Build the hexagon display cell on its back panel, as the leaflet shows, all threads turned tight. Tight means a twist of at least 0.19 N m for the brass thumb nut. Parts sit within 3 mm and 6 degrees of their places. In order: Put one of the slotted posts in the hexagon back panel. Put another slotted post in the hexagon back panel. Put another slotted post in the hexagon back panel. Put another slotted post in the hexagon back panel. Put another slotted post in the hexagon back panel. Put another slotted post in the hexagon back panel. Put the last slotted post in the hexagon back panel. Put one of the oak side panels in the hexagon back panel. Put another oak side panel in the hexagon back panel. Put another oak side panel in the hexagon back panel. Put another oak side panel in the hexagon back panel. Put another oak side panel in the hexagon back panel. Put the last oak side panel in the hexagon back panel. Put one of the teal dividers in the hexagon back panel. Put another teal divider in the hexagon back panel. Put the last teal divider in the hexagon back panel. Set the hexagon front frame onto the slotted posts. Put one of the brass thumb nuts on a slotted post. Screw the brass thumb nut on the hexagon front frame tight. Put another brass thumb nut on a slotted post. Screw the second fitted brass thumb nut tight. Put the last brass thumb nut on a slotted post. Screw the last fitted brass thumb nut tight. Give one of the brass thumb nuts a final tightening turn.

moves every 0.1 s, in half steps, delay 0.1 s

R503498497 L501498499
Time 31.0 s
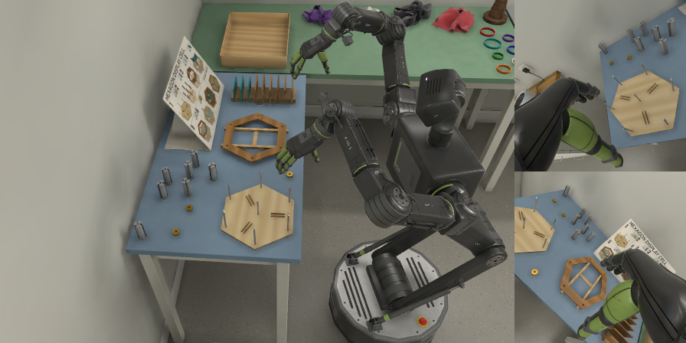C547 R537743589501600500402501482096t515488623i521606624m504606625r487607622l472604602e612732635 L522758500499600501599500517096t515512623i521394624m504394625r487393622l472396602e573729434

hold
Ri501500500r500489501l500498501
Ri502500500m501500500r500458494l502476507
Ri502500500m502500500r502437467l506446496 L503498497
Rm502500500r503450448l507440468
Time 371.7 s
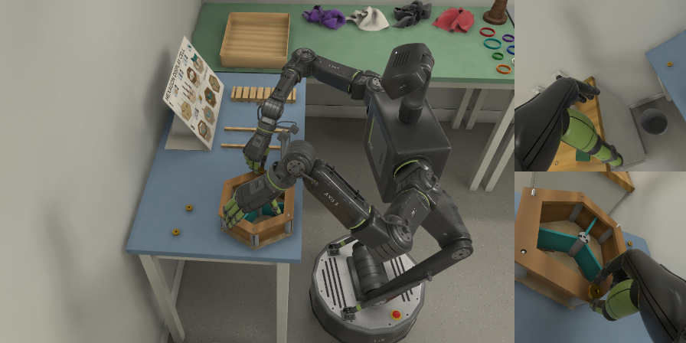C547 R492807537501600500443500418010t512528625i519562625m507545569r490542562l478541555e535758628 L490725428500600500600500510096t515512623i521394624m504394625r487393622l472396602e569725408

Rt501498499i499502500
Rt500495499i500505500
Rt498496500i502504500
Rt493498500i507502500
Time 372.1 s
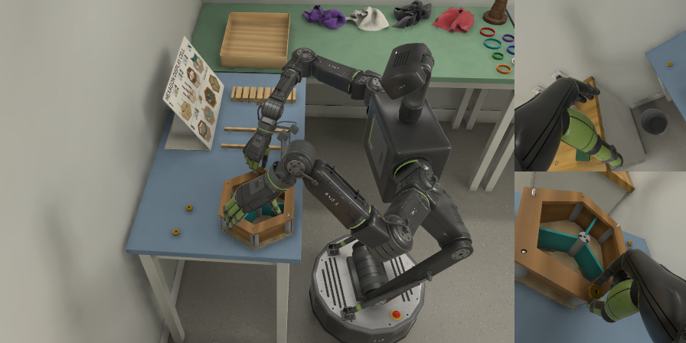C547 R492807537501600500443500418015t516525624i515566625m507545569r490542562l478541555e535758628 L490725428500600500600500510096t515512623i521394624m504394625r487393622l472396602e569725408

Rt487503500i511497500
Rt485507500i513494500
Rt490508500i509492500
Rt500510500i501491499
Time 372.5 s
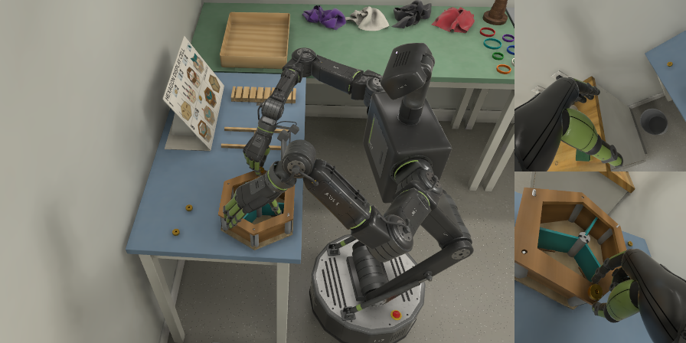C547 R492807537501600500443500418013t503526625i527564625m507545569r490542562l478541555e535758628 L490725428500600500600500510096t515512623i521394624m504394625r487393622l472396602e569725408

Rt509514499i494486496
Rt513516498i492484495
Rt514510499i493487496
Ri493488495
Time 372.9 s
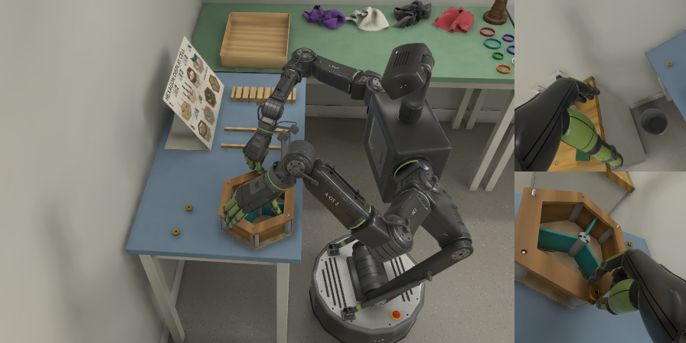C547 R492807537501600500443500418002t502534625i529557625m507545569r490542562l478541555e535758628 L490725428500600500600500510096t515512623i521394624m504394625r487393622l472396602e569725408

Rt514510498
Rt514512497i493487494
Rt514513496i493486494
Rt513514495i493486493
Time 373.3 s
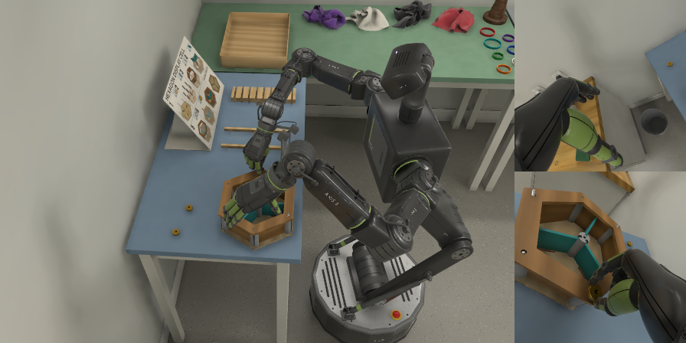C547 R492807537501600500443500418006t506531625i525560626m507545569r490542562l478541555e535758628 L490725428500600500600500510096t515512623i521394624m504394625r487393622l472396602e569725408

Rt513516494
Ri497484493
Rt510518494i499484494
Rt503499500i497501500
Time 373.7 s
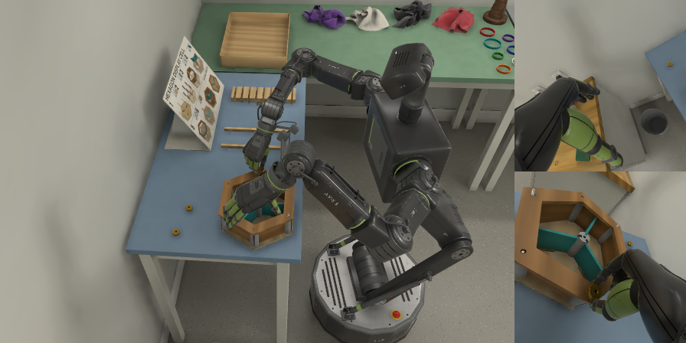C547 R492807537501600500443500418010t512528625i518562625m507545569r490542562l478541555e535758628 L490725428500600500600500510096t515512623i521394624m504394625r487393622l472396602e569725408

Rt501496500i498504500
Rt500495500i499504500
Rt496497500i504502500
Rt490501500i510499500
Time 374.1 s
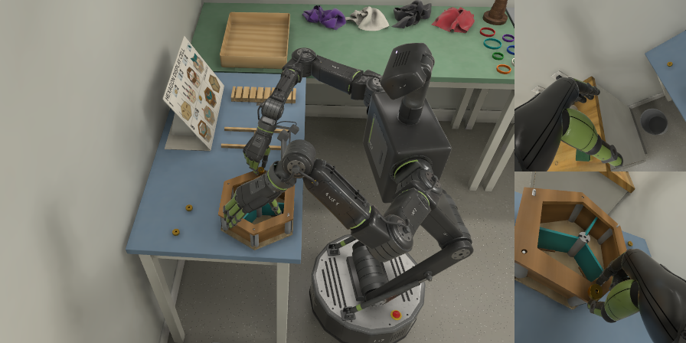C547 R492807537501600500443500418017t515524625i515567625m507545569r490542562l478541555e535758628 L490725428500600500600500510096t515512623i521394624m504394625r487393622l472396602e569725408

Rt486505500i514495500
Rt488508500i512493500
Rt496509500i505492499
Rt506513499i496488497
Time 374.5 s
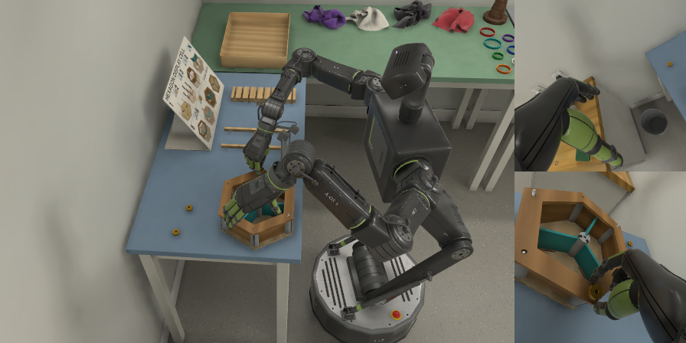C547 R492807537501600500443500418011t501528625i530563626m507545569r490542562l478541555e535758628 L490725428500600500600500510096t515512623i521394624m504394625r487393622l472396602e569725408

Rt512516498i491484495
Rt514510499i492487496
hold
Rt514510498i494488495
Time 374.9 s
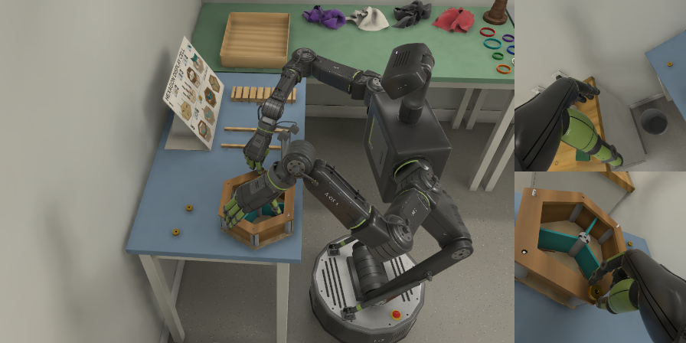C547 R492807537501600500443500418002t502534625i528558626m507545569r490542562l478541555e535758628 L490725428500600500600500510096t515512623i521394624m504394625r487393622l472396602e569725408

Rt513512497i494487494
Rt513513496i493486494
Rt513514495i494486493
Rt512516494i494485493
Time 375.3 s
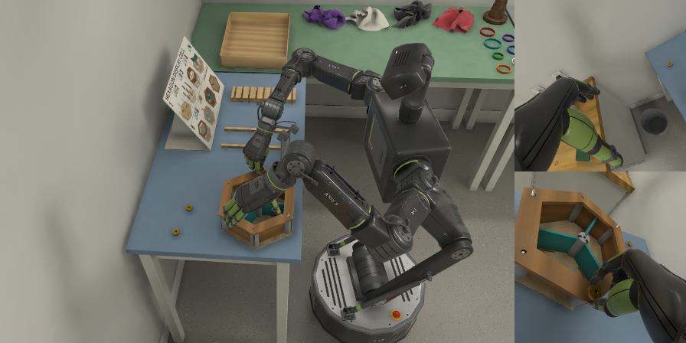C547 R492807537501600500443500418007t507530625i525560626m507545569r490542562l478541555e535758628 L490725428500600500600500510096t515512623i521394624m504394625r487393622l472396602e569725408

Rt511517494
hold
Rt502500500i497500500
Rt501497500i499503500
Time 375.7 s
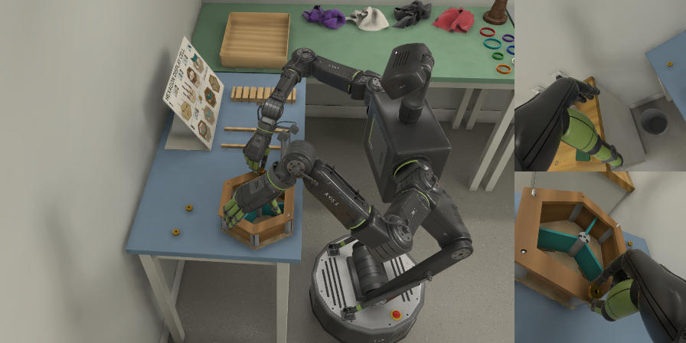C547 R492807537501600500443500418011t515528625i517562625m507545569r490542562l478541555e535758628 L490725428500600500600500510096t515512623i521394624m504394625r487393622l472396602e569725408

Rt500496500i499505500
Rt498497500i502503500
Rt492500500i507501500
Rt487504500i513496500
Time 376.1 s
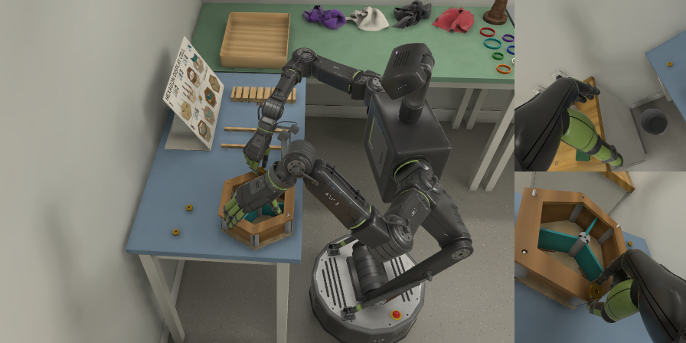C547 R492807537501600500443500418017t515524625i516567625m507545569r490542562l478541555e535758628 L490725428500600500600500510096t515512623i521394624m504394625r487393622l472396602e569725408

Rt486507500i513493500
Rt492508499i508492499
Rt502511499i499490498
Rt510515498i493486496
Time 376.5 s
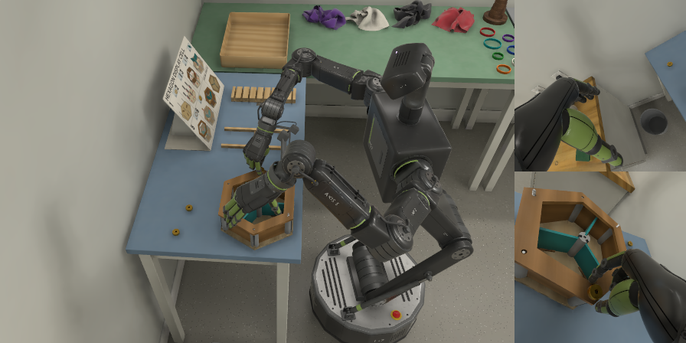C547 R492807537501600500443500418008t499529625i531561625m507545569r490542562l478541555e535758628 L490725428500600500600500510096t515512623i521394624m504394625r487393622l472396602e569725408

Rt512515498i491484495
Rt514509499i493488496
Rt514509498i494488495
Rt514511497i494488494
